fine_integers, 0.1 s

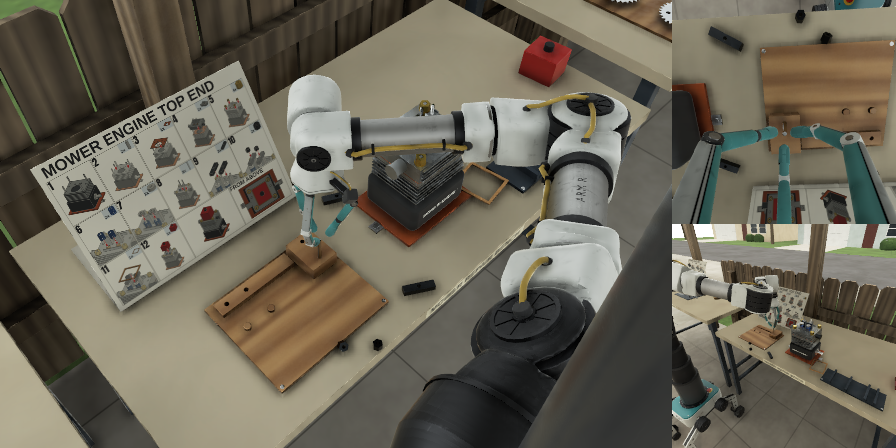R 477 -415 113, -1 0 -100, 64 77 0, 20, tips 0 -16 200, 14 9 199, -14 8 200. Base. Camera 8 103 1024, 40 -48 -79, -77 -64 0
47733,-41539,11329,-10747,-29460,5,1994,0,-1638,19951,1422,861,19939,-1381,828,19987,0,0,0

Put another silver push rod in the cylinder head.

47711,-41494,9380,-10735,-29477,2,1971,0,-1603,19948,1434,859,19934,-1394,825,19982,6,-14,1
